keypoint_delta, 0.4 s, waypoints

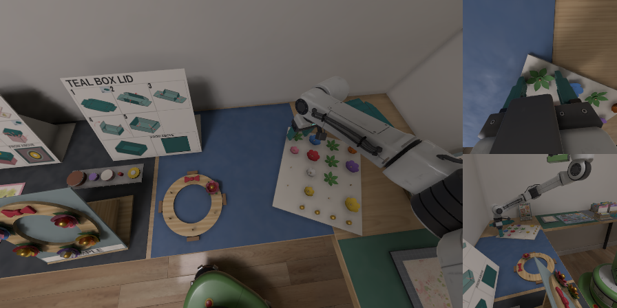R 277 554 339, 0 100 0, 96 0 27, 60. Base. Head 29 66. Camera 575, 0 91 41, 100 0 0

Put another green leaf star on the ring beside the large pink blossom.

R500499500504501502495501499 B500500500
